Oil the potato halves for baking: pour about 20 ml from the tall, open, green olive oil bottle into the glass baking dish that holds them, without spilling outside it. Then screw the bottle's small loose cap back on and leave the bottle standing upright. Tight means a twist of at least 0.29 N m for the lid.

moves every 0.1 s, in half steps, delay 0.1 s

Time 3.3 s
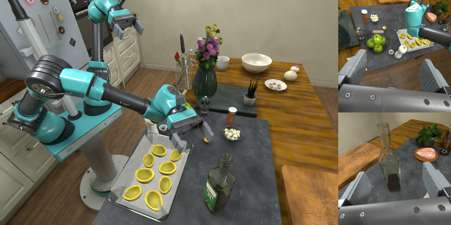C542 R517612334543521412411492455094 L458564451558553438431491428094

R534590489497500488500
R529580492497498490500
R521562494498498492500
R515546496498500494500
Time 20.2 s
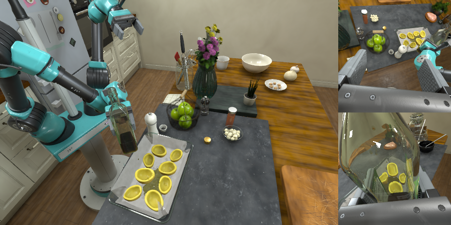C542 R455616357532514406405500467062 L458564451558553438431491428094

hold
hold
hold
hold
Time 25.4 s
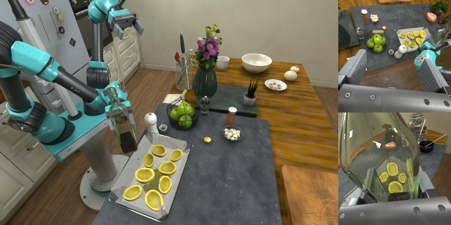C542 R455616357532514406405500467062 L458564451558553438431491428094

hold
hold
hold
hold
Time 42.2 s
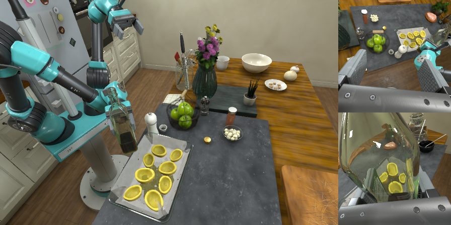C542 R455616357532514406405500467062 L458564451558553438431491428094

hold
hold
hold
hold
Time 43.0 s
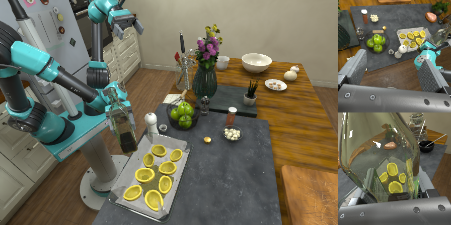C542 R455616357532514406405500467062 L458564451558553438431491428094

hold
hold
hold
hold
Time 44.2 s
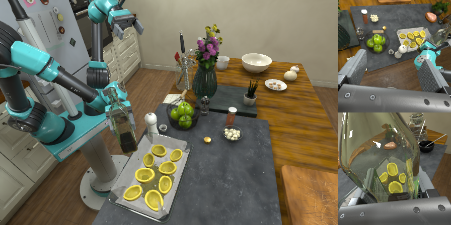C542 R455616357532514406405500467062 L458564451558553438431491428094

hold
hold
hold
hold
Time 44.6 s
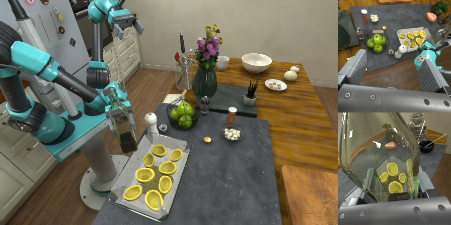C542 R455616357532514406405500467062 L458564451558553438431491428094

hold
hold
hold
hold
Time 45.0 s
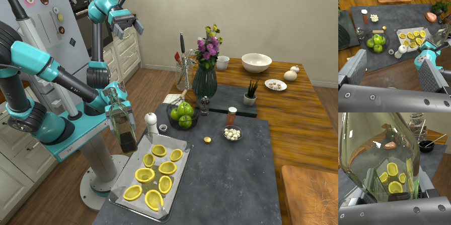C542 R455616357532514406405500467062 L458564451558553438431491428094

hold
hold
hold
hold
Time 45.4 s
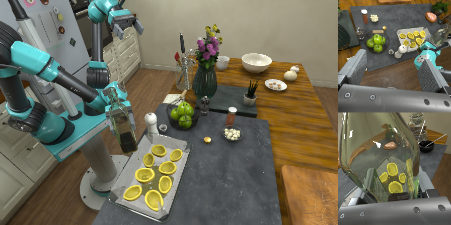C542 R455616357532514406405500467062 L458564451558553438431491428094

hold
hold
hold
hold
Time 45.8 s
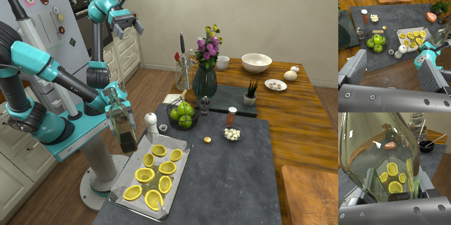C542 R455616357532514406405500467062 L458564451558553438431491428094

hold
hold
hold
hold
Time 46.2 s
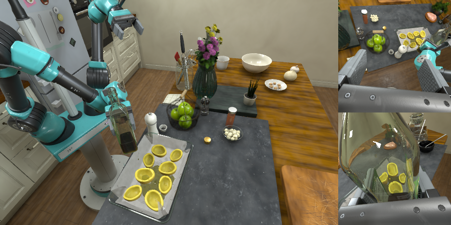C542 R455616357532514406405500467062 L458564451558553438431491428094

hold
hold
hold
hold
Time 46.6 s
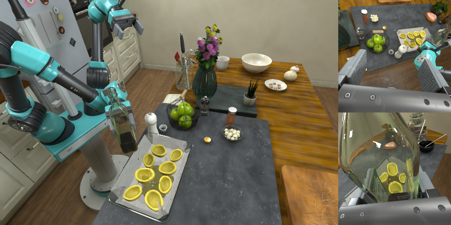C542 R455616357532514406405500467062 L458564451558553438431491428094

hold
hold
hold
hold
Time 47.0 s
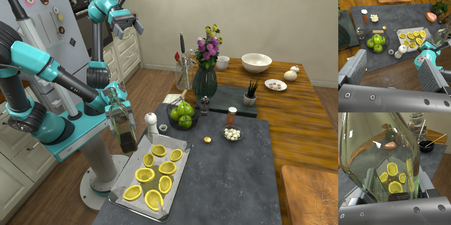C542 R455616357532514406405500467062 L458564451558553438431491428094

hold
hold
hold
hold
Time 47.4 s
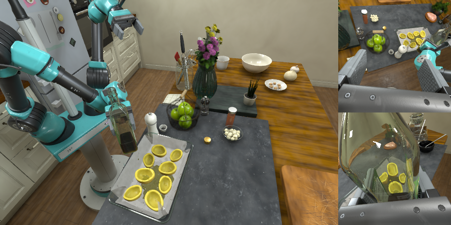C542 R455616357532514406405500467062 L458564451558553438431491428094

hold
hold
hold
hold
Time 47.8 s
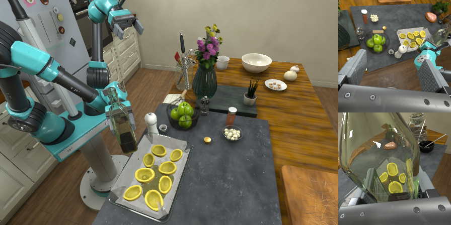C542 R455616357532514406405500467062 L458564451558553438431491428094

hold
hold
hold
hold
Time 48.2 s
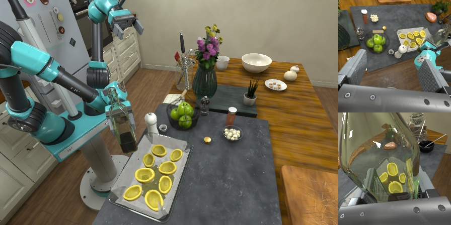C542 R455616357532514406405500467062 L458564451558553438431491428094

hold
hold
hold
hold
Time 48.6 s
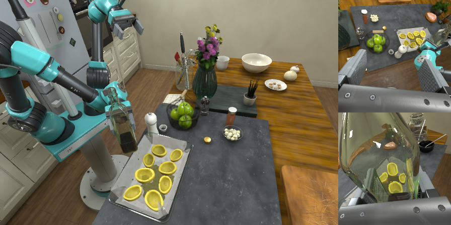C542 R455616357532514406405500467062 L458564451558553438431491428094

hold
hold
hold
hold
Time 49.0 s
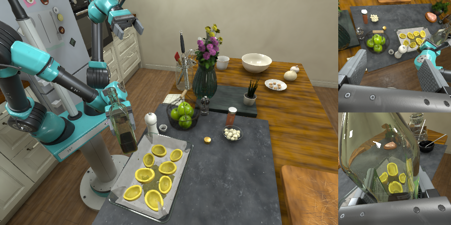C542 R455616357532514406405500467062 L458564451558553438431491428094

hold
hold
hold
hold
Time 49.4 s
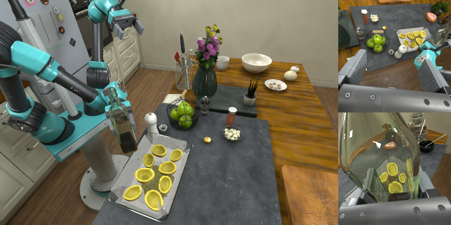C542 R455616357532514406405500467062 L458564451558553438431491428094

hold
hold
hold
hold
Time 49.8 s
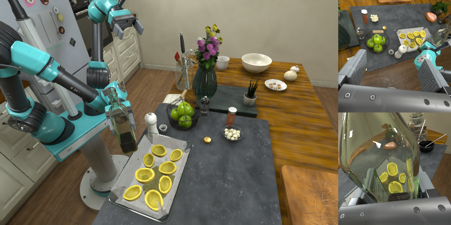C542 R455616357532514406405500467062 L458564451558553438431491428094

hold
hold
hold
hold
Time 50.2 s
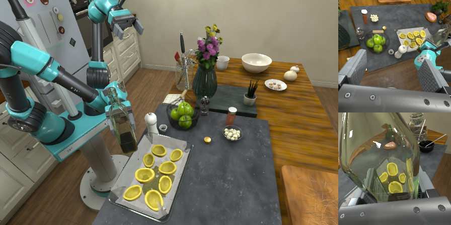C542 R455616357532514406405500467062 L458564451558553438431491428094

hold
hold
hold
hold
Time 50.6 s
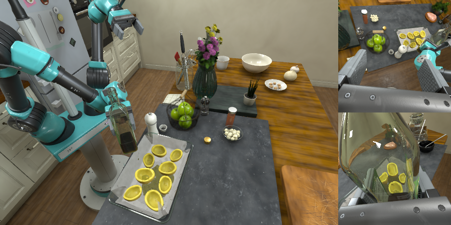C542 R455616357532514406405500467062 L458564451558553438431491428094

hold
hold
hold
L501500498500500500466
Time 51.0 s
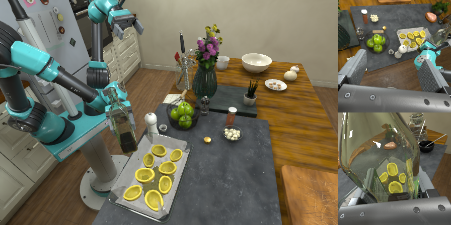C542 R455616357532514406405500467062 L458564451558553438431491428094

L513498488500494506500
L527496478499488513500
L542496464499482519500
L556498454498478523500
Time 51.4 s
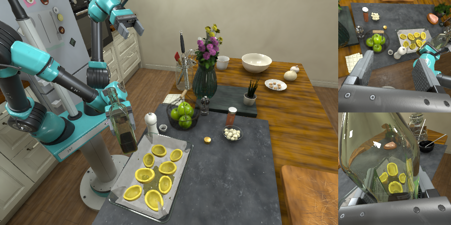C542 R455616357532514406405500467062 L462564447558557441436486424067

L562502446499474525500
L560506446498472523500
L563512443498472523500
L564516445499474525500
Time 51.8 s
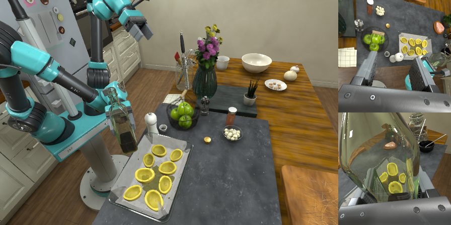C542 R455616357532514406405500467062 L476565436557567452456475414060

L564522445499472525500
L562528446500472523500
L562536446500472523500
L560540446499472521500
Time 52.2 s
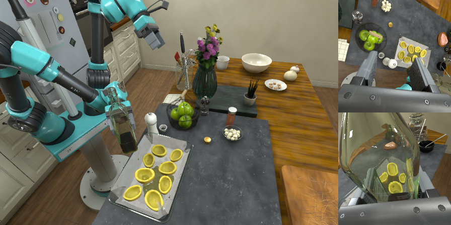C542 R455616357532514406405500467062 L490570424552577463480468407060

L560546446499472521500
L558550447499472521500
L557556451499470521500
L555560452499470521500
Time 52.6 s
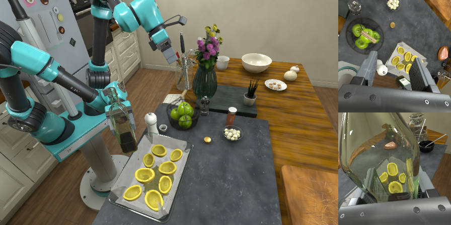C542 R455616357532514406405500467062 L503581412545585473506467406060

L557568451500470523500
L556572454501472520500
L552576457501472520500
L547580460501470520500
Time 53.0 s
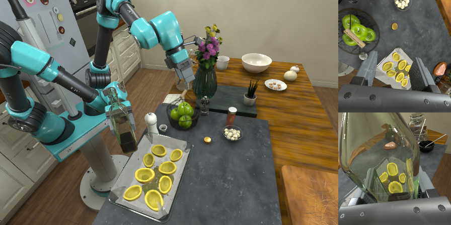C542 R455616357532514406405500467062 L515596402536592482532470410060

L546586463501470518500
L542586466501472518500
L539586469503472518500
L537590469503472518500
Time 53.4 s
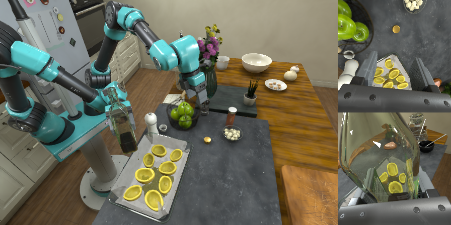C542 R455616357532514406405500467062 L525615394524596490555478420060

L534592474503474518500
L531596477503474518500
L527596478502474516500
L523596479504474515500
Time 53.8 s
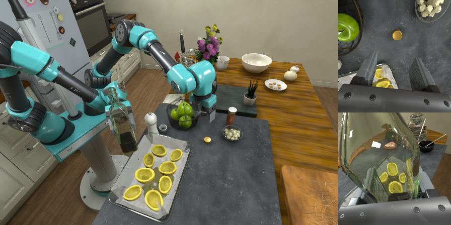C542 R455616357532514406405500467062 L532635388512599496573488433060

L519588487504476515500
L516578489503480512500
L511558493502486508500
L507540494502490506500
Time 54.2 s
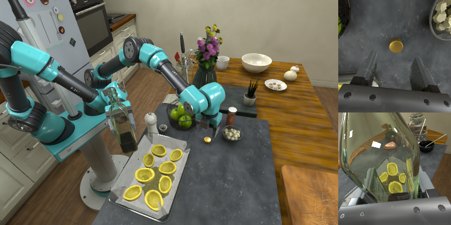C542 R455616357532514406405500467062 L536654385502600500584498446060

L503520497
hold
hold
hold
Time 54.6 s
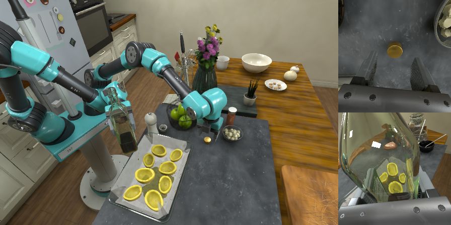C542 R455616357532514406405500467062 L537658385500600500586500448060

hold
hold
hold
hold
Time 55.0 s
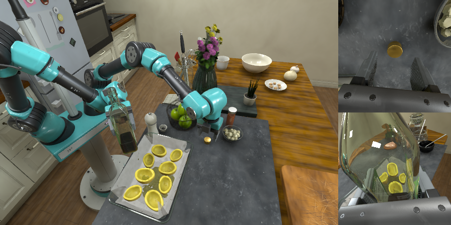C542 R455616357532514406405500467062 L537658385500600500586500448060

hold
hold
hold
hold
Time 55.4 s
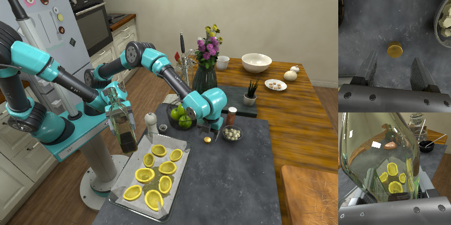C542 R455616357532514406405500467062 L537658385500600500586500448060

hold
hold
hold
hold
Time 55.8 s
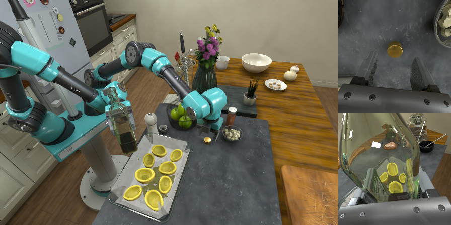C542 R455616357532514406405500467062 L537658385500600500586500448060

hold
hold
hold
hold
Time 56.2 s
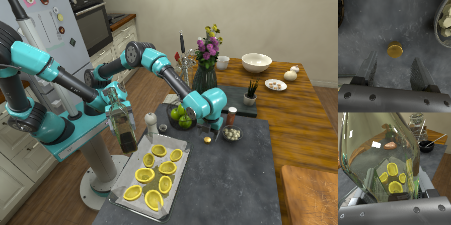C542 R455616357532514406405500467062 L537658385500600500586500448060

hold
hold
hold
hold
